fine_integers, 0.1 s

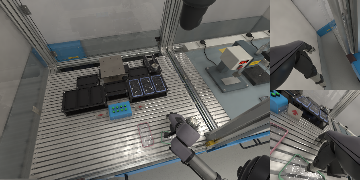R 287 -363 838, 0 0 -100, 79 -62 0, 82, tips 15 -2 125, 25 95 126, 5 95 125, -15 96 122, -38 95 107. L 500 575 1250, 3 4 -100, -99 16 -3, 96, tips 15 12 123, 26 -105 124, 5 -106 125, -16 -106 122, -40 -102 103. Base. Camera 216 -44 1581, 44 -35 -83, -62 -78 0
28655,-36286,83840,-28206,-13760,24,8214,1498,-175,12469,2492,9529,12566,500,9547,12536,-1515,9562,12175,-3810,9461,10693,49960,57459,125001,-19966,23553,184,9600,1503,1199,12308,2592,-10544,12443,500,-10621,12530,-1612,-10637,12167,-3973,-10204,10317,0,0,0

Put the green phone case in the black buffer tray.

27043,-35638,83385,-28104,-13958,12,8218,1451,-190,12415,2524,9561,12525,500,9565,12536,-1546,9511,12177,-3850,9446,10709,49953,57445,124988,-19967,23553,185,9600,1500,1195,12310,2592,-10540,12445,500,-10616,12531,-1612,-10636,12167,-3972,-10201,10319,-6,22,-1
